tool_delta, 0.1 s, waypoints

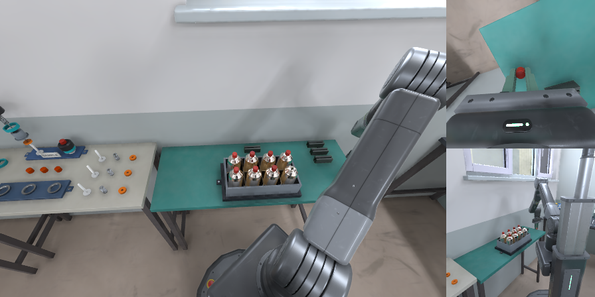R 566 709 475, 0 100 0, -98 0 20, 18. Base. Camera 745, 0 75 66, 100 0 0

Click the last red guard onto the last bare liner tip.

R524567450500500501482 B500500500
